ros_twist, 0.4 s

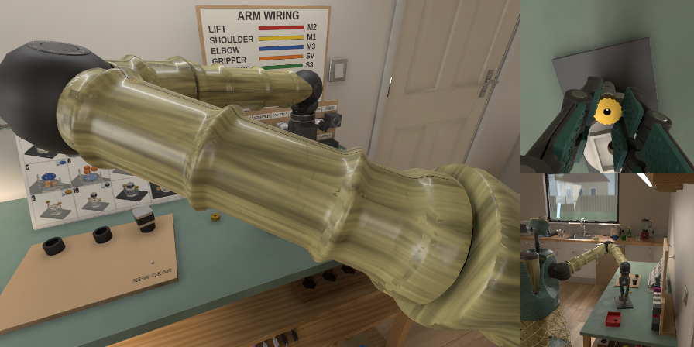R 112 -754 928, 1 0 -100, 8 100 0, 21. Camera 365 -162 1263, -20 -86 -47, -97 24 -3

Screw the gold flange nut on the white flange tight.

twist: {linear: {x: -0.002, y: 0.001, z: -0.001}, angular: {x: 0.01, y: 0.01, z: -1.96}}
gripper: {position: 0.015}
